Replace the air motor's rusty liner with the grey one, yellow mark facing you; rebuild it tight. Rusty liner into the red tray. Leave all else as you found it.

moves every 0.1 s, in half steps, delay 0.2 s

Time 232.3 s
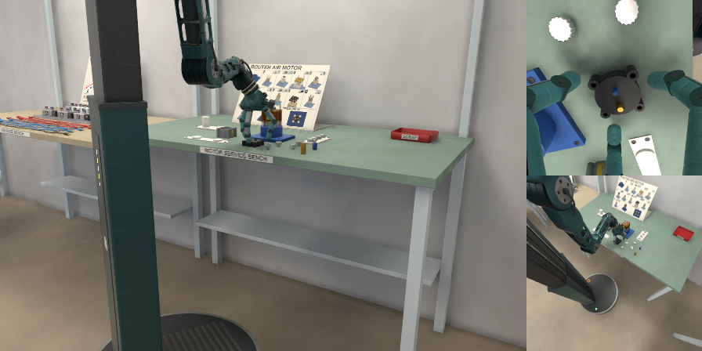C515 R493566640500600500401500484083t500450652i543525652m457525652e455508574

R520388533501496502500
R530398553498494501500
R542418575
R549440591498496501500
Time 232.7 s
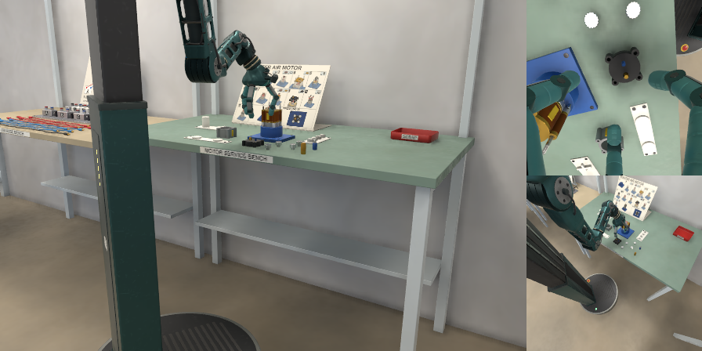C515 R495545644500600501402500481084t500450652i543525652m457525652e457507579

R553464594500496500500
R551482588
R540494569502498499500
R526498546502498499500
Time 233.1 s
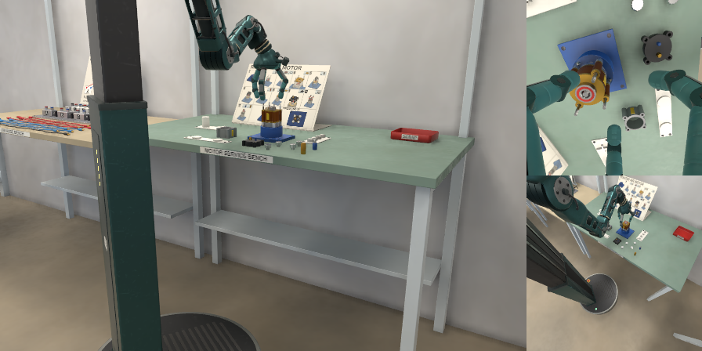C515 R504534660500600500402500478084t500450652i543525652m457525652e465499598

R512500523
R505500509
hold
hold
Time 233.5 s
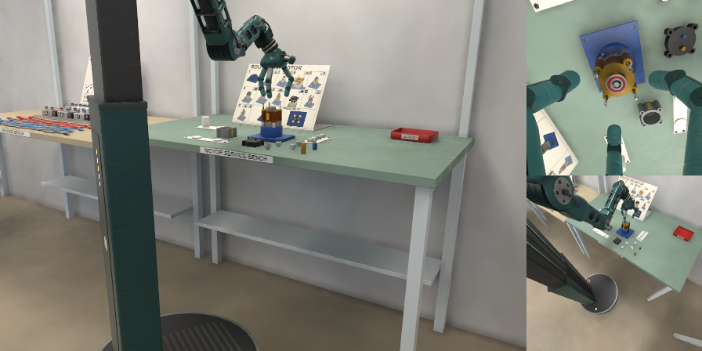C515 R510533671500600500403500477084t500450652i543525652m457525652e470492607

hold
hold
hold
R501502502
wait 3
